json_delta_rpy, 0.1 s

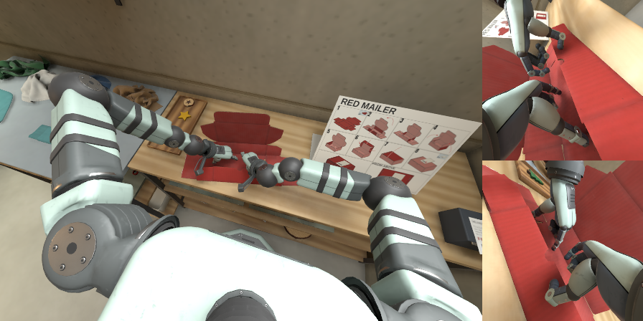R 417 93 814, 10 10 -99, 77 62 14, 30, tips 13 10 91, 13 68 91, 5 37 63, -8 34 55. L 431 192 791, 17 7 -98, -45 89 -1, 61, tips 13 11 103, 13 -88 104, 5 -37 63, -8 -34 55. Base. Head 17 62. Camera 106 20 1461, 45 14 -88, 30 -95 0

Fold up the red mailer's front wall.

{"right": {"position": {"x": -5.7, "y": -2.0, "z": 10.3}, "rotation": {"roll": -0.1, "pitch": 0.2, "yaw": 0.2}, "grip": 0.34, "thumb": {"thumb_x": -0.7, "thumb_y": 0.9, "thumb_z": -0.1}}, "left": {"position": {"x": 0.7, "y": 0.1, "z": -0.4}, "grip": 0.58}}
